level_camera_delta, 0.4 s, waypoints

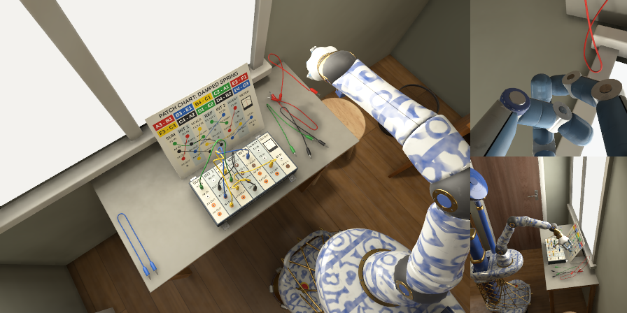R 251 679 581, 7 72 69, -99 11 -2, 12, tips 0 28 100, 2 5 141, 2 -9 135. Base. Camera 995, 1 93 37, 100 -1 0

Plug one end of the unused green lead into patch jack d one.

R509448474502523529501t500501502i494494495m504501498 B500500500
